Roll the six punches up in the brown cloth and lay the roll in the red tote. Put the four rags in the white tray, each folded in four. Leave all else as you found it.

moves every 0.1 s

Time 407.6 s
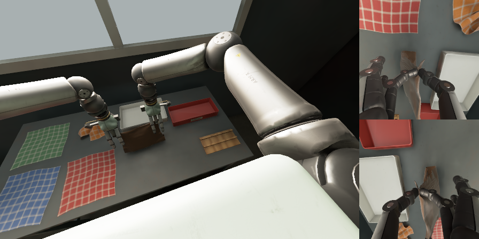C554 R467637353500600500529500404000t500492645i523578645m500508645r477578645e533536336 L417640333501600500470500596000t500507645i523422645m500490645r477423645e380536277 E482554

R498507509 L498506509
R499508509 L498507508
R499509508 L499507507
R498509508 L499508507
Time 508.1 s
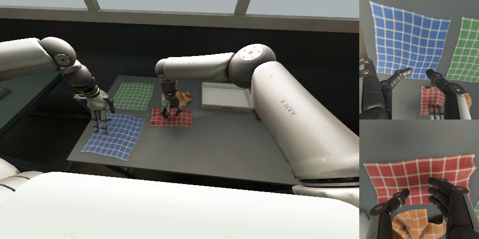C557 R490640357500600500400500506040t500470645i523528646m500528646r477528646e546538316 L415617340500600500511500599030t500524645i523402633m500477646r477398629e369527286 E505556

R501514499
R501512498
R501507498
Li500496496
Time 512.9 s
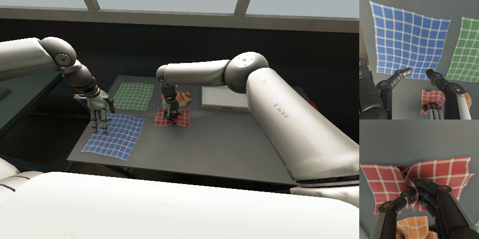C557 R490645357500600501400500506001t500485645i523501645m500504647r477499646e544542316 L415617340500600500511500599030t500524645i523398629m500477646r477398629e369527286 E505556

R502502498
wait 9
R501503499
hold
R502502498
hold
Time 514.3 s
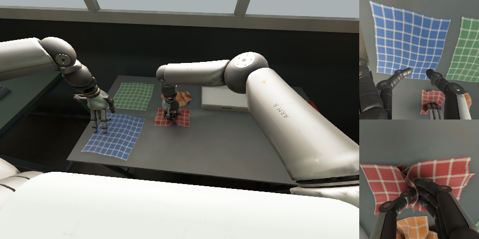C557 R490645357500600501400500506001t500485645i523501645m500504647r477499646e544542316 L415617340500600500511500599030t500524645i523398629m500477646r477398629e369527286 E505556

hold
hold
hold
R501494498
R501486498
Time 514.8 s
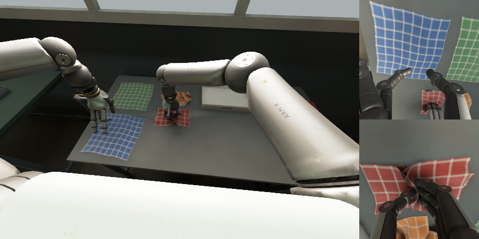C557 R490645357500600500400500506001t500485645i523501645m500504647r477499646e545542316 L415617340500600500511500599030t500524645i523398629m500477646r477398629e369527286 E505556

R501479499
R501477499
R501476498
R502475499
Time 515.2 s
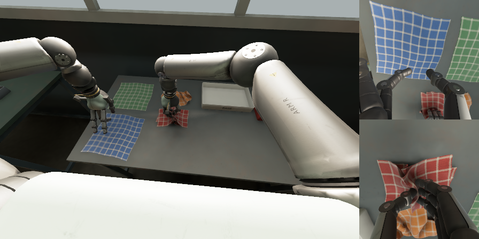C557 R490636357500600501400500506001t500486645i523501645m500504647r477499646e546536316 L415617340500600500511500599030t500524645i523398629m500477646r477398629e369527286 E505556

R501476499
R501477499
R501476499
R501476499
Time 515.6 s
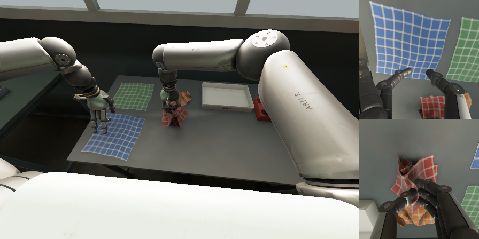C557 R490625357500600500400500506001t500486645i523501645m500504647r477499646e548530315 L415617340500600500511500599030t500524645i523398629m500477646r477398629e369527286 E505556

R501477498e497486497
R501477498e496480495
R501477498e495479494 Le502496502
R501477499e496483495
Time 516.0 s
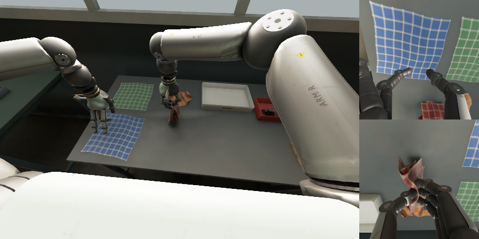C557 R490615357500600501400500506001t500486645i523501645m500504647r477499646e548522313 L415617340500600500511500599030t500524645i523398629m500477646r477398629e369526286 E505556

R501479499 L501498499500500500500
R501483499
R501490499
hold
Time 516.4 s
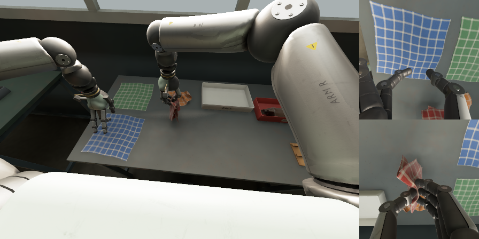C557 R490609357500600500400500506001t500486645i523501645m500504647r477499646e548518312 L415617340500600500511500599030t500524645i523398629m500477646r477398629e370526286 E505556

R501499498
hold
hold
hold
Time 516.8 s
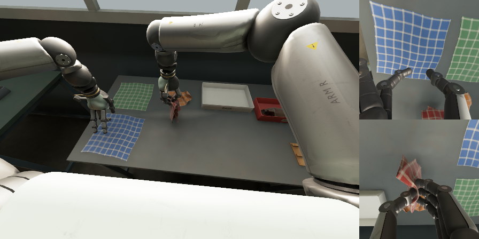C557 R490609357500600500400500506001t500486645i523501645m500504647r477499646e548518312 L415617340500600500511500599030t500524645i523398629m500477646r477398629e370526286 E505556

hold
hold
hold
hold
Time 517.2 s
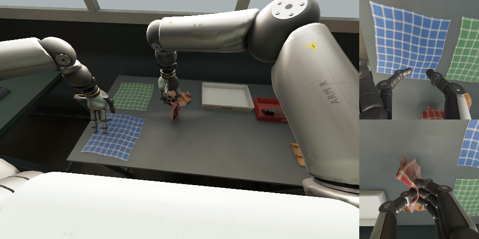C557 R490609357500600500400500506001t500486645i523501645m500504647r477499646e548518312 L415617340500600500511500599030t500524645i523398629m500477646r477398629e370526286 E505556

hold
hold
R511499498500504500500e508496499
R522499496500509500500e518491499
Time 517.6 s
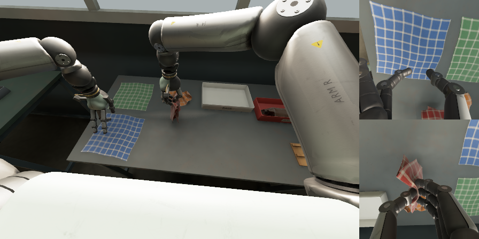C557 R493609356500600500401500510001t500486645i523501645m500504647r477499646e549517312 L415617340500600500511500599030t500524645i523398629m500477646r477398629e370526286 E505556

R532499495500512501500
R536499495500515501500
R538499495499516500500
R537499494499516500500
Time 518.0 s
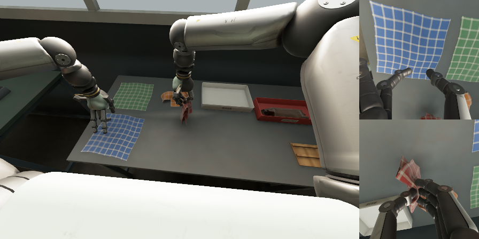C557 R508609355500600500405500532001t500486645i523501645m500505647r477499646e564515312 L415617340500600500511500599030t500524645i523398629m500477646r477398629e369526286 E505556

R537500494500516500500e531496496
R537499494500516500500e528491493
R538498495500516500500e528492492
R537499495500516500500
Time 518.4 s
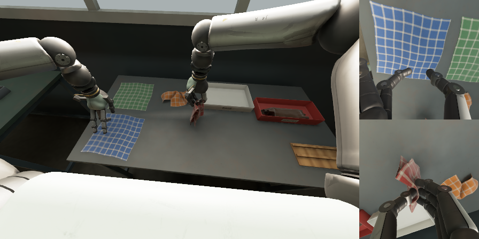C557 R524608352500600500416500554001t500486645i523501645m500505647r477499646e578512309 L415617340500600500511500599030t500524645i523398629m500477646r477398629e369526286 E505556

R538500494500516500500
R537500494500516500500
R537500495500516500500
R537499496500515500500
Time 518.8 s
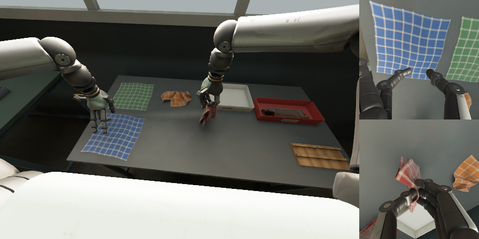C557 R539609350500600501431499572001t500486645i523501645m500505647r477499646e592514305 L414617340500600500511500599030t500524645i523398629m500477646r477398629e369526286 E505556

R537499497501515500500e527502488
R538500497501516500500e526501487
R538500497501516500500
R538500498502516500500
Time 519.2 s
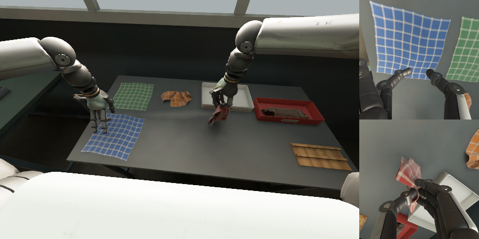C557 R555609350500600502450498586001t500486645i523501645m500505647r477499646e604515299 L414617340500600500511500599030t500524645i523398629m500477646r477398629e369526286 E505556

R537500499502516501500
R538500498502516501500
R538500497502516500500
R538499497502516500500e520502483
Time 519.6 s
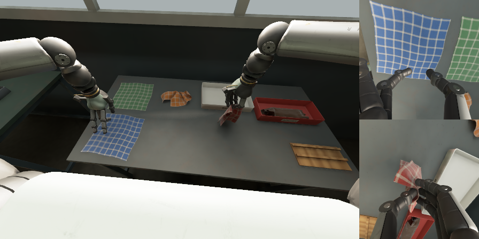C557 R569609349500600505469495595001t500486645i523501645m500505647r477499646e615518291 L414617340500600500511500599030t500524645i523398629m500477646r477398629e369526286 E505556

R538499498501516500500e519502483
R538500498501516500500e518505484
R536501498502515500500e517506484
R536501499502515500500e515505485
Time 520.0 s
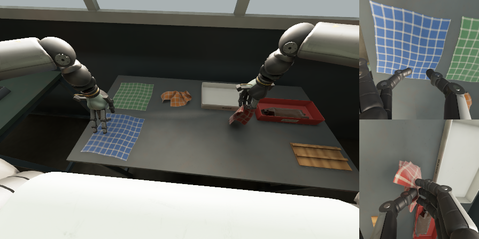C557 R587609348501600508495492600001t500486645i523501645m500505647r477498646e623519283 L414617340500600500511500599030t500524645i523398629m500477646r477398629e369526286 E505556

R530501504503512500500
R523501509504509500500
R514503513504507500500
R509504516505505500500
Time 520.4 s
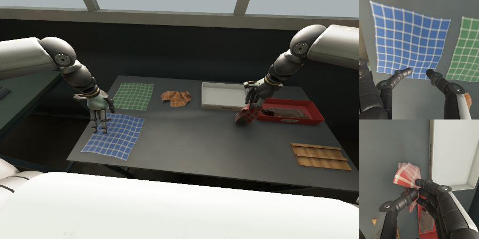C557 R595611352501599512507488599001t500486645i523501645m500505647r477498646e627521280 L414617340500600500511500599030t500524645i523398629m500477646r477398629e369526286 E505556

R506504517506503500500
R505504517506501500500
R504503518506501499500
R503503518506501499500
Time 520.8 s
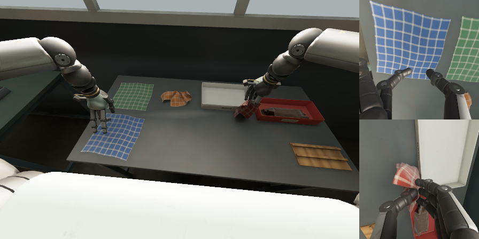C557 R598613362503598521510479597001t500486645i523501645m500505647r477498646e626523281 L414617340500600500511500599030t500524645i523398629m500477646r477398629e369526286 E505556

R502504518507500499500
R502504518507500500500
R502505518507500500500
R502507517506500499500
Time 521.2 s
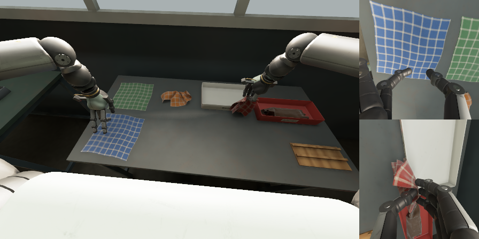C557 R599615370503595530510470595001t500486645i523501645m500505647r477498646e626526283 L414617340500600500511500599030t500524645i523398629m500477646r477398629e369526286 E505556

R502508517506500499500
R502509517506500500500
R501509516505500500500
R502510515505500499500
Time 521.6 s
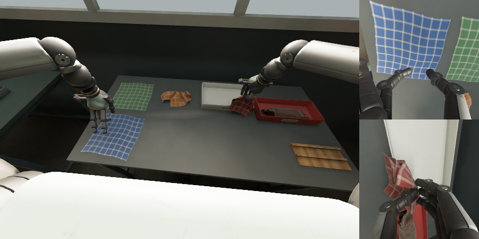C557 R599619378504593537510463592001t500486645i523501645m500505647r477498646e625529285 L414617340500600500511500599030t500524645i523398629m500477646r477398629e369526286 E505556

R502510515505500499500
R502511515505500500500
R501511516505500500500
R502511515504500500500
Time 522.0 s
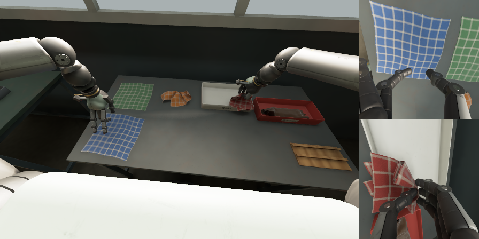C557 R600625385505590543510457590001t500486645i523501645m500505647r477498646e623533288 L414617340500600500511500599030t500524645i523398629m500477646r477398629e369526286 E505556

R502511515504500500500
R501512514504500499500e491507510
R501512514503500499500
R502512515503500500500
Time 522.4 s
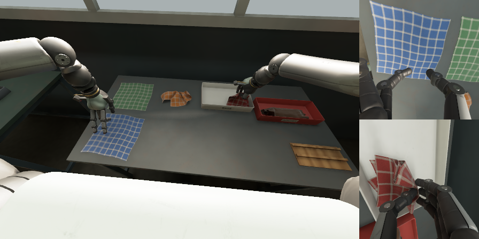C557 R601630392505588547509453588001t500486645i523501645m500505647r477498646e620537292 L414617340500600500511500599030t500524645i523398629m500477646r477398629e369526286 E505556

R501512514503500500500
R502512514
R502511515502500500500
R502511515
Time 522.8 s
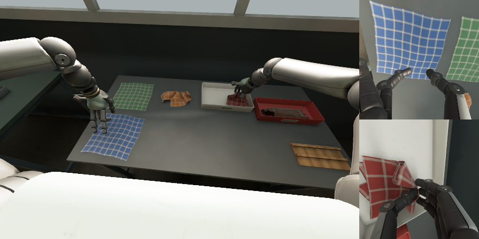C557 R602636399505587549510450586001t500486645i523501645m500505647r477498646e616541296 L414617340500600500511500599030t500524645i523398629m500477646r477398629e369526286 E505556

R501512514
R501512515
R502510514
R502508512
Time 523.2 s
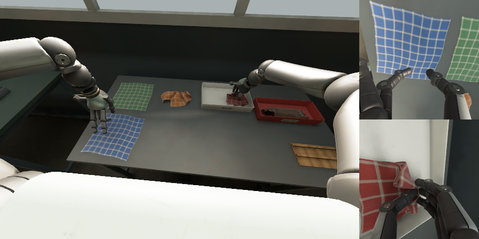C557 R603641406505587549509450586001t500486645i523501645m500505648r477498646e609546301 L414617340500600500511500599030t500524645i523398629m500477646r477398629e369526286 E505556

R501504506
hold
hold
hold
hold
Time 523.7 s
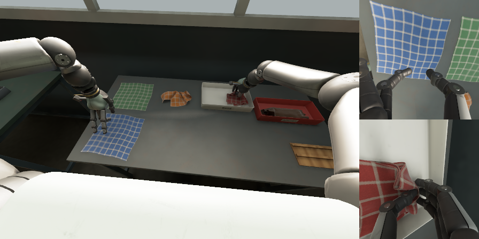C557 R603641407505587550510450586001t500487645i523501645m500505648r477498646e607548302 L414617340500600500511500599030t500524645i523398629m500477646r477398629e369526286 E505556

R500500500
Rr500497499
Rt500505498i500503501m500497498r500503500
R501499500t500498500i500511502m500507499r500513501
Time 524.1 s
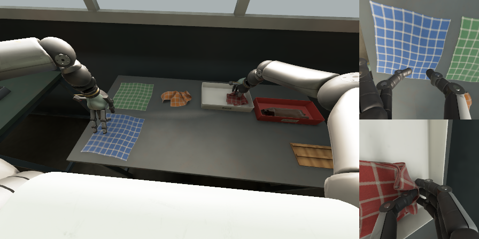C557 R603642407505587549509450586001t500487644i523502645m500506648r477499646e607548302 L414617340500600500511500599030t500524645i523398629m500477646r477398629e369526286 E505556

Rt500493501i500517502m500512499r500520501
R501499500t500492501i500516501m500513499
R501499500t500492500i500510500
R500499500t500496500m500505500r500505500
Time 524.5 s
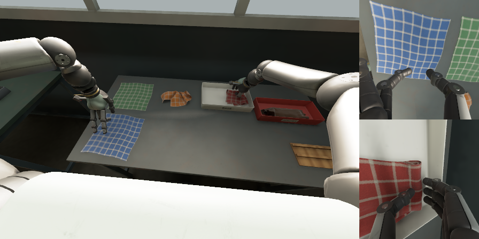C557 R603642408505587550510450586019t500481645i523518647m500518646r477517647e607548303 L414617340500600500511500599030t500524645i523398629m500477646r477398629e369526286 E505556

R500499500i500501500m500501500
R500499500
R500499500
R501499500
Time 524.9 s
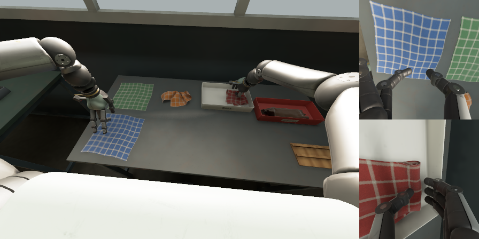C557 R603642408505587550510450586022t500479645i523519647m500519647r477519647e606548303 L414617340500600500511500599030t500524645i523398629m500477646r477398629e369526286 E505556

hold
hold
hold
R500497502502500500500
R500495504504500500500
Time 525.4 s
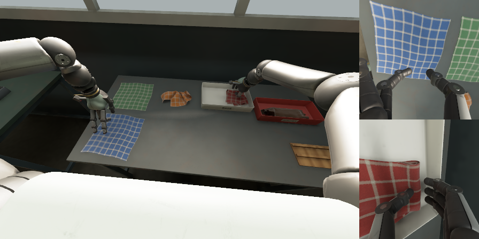C557 R603641409505587550509450586022t500479645i523519647m500519647r477519647e606549303 L414617340500600500511500599030t500524645i523398629m500477646r477398629e369526286 E505556

R501495505504500499500
R502494505504500499500
R500494504504500500500e499499500
R501493503504500500500e500498501
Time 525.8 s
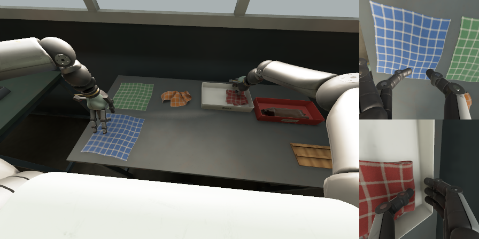C557 R603639412506583555509444583022t500479645i523519647m500519647r477519647e607548302 L414617340500600500511500599030t500524645i523398629m500477646r477398629e369526286 E505556

R501493503504500500500
R501493504504500500500
R500492505503500500500
R500493505503500500500i500502500
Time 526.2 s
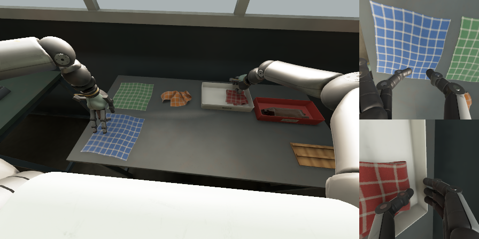C557 R603636414506580559509440580020t500479645i523517646m500518646r477518646e608547302 L414617340500600500511500599030t500524645i523398629m500477646r477398629e369526286 E505556

R500493505503500500500m500502501r500502501
R501494503i500501500r500501500
R500490501501500500500
R499487499
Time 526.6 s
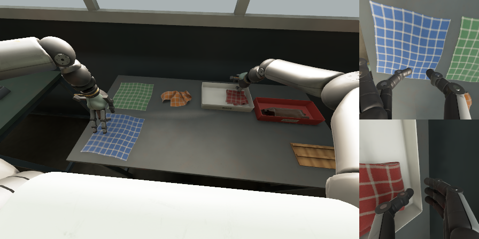C557 R603633416506579561509438578022t500479645i523519646m500519647r477519647e608546301 L414617340500600500511500599030t500524645i523398629m500477646r477398629e369526285 E505556

R498483496499500500500
R498480493497500500500
R496479490496499500500
R495479486494498499500
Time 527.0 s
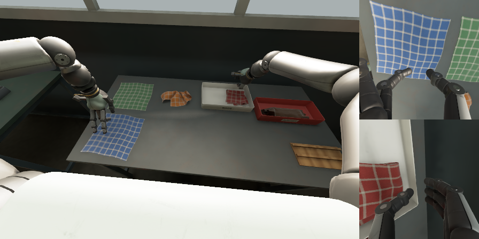C557 R602626413506581559508441580022t500479645i523519646m500519647r477519646e610541300 L414617340500600500511500599030t500524645i523398629m500477646r477398629e369526286 E505556

R494482479491496499500e497479501
R492483474488494498500e495477501
R492484471486493497500
R492485471486493497500
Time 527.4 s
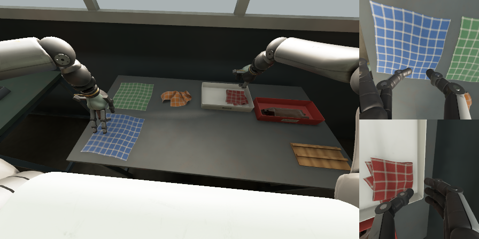C557 R599619403505589546500454589022t500479645i523519646m500519647r477519646e610532299 L414617340500600500511500599030t500524645i523398629m500477646r477398629e369526286 E505556

R493488476488494498500
R494491482491495499500
R497495489
hold
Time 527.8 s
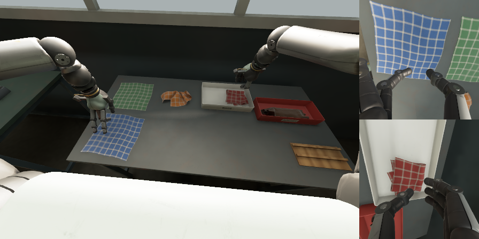C557 R596615396503594535493466594022t500479645i523519646m500519647r477519646e609527299 L414617340500600500511500599030t500524645i523398629m500477646r477398629e369526286 E505556

hold
hold
R498501497499494499500t500498500i500502500m500502499r500502500
R496502495498489497500t500495500i500505500m500505499r500505500
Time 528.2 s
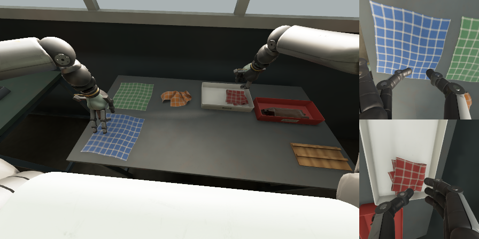C557 R596615395503594534492466594022t500479645i523519646m500519647r477519646e609527299 L414617340500600500511500599030t500524645i523398629m500477646r477398629e369526286 E505556

R495502494499487497500t500491500i500509500m500508500r500509500
R496503493499487497500t500489500i500511500m500511500r500511500
R497503493499487497500t500488500i500512500m500512500r500512500
R496503494498487497500t500487500i500512500m500512500r500512500
